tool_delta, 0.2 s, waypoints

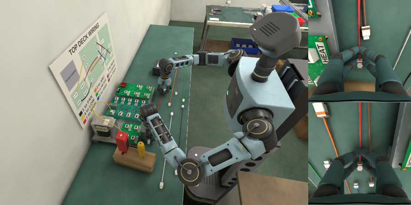R 66 806 856, -1 100 0, -96 -1 29, 0, tips 18 -3 131, 19 7 132, -19 13 130, -19 -11 130. L -28 806 496, 0 100 1, 99 0 -16, 0, tips 18 3 131, 19 -7 132, -19 -11 131, -19 13 130. Base. Camera 822, 0 73 68, 100 0 0

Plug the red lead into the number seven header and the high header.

R500499502500500500500t500531477i500456461m500460469r500540469 L500501502500500500514t500513500i500492499m500541466r500459468 B500500500
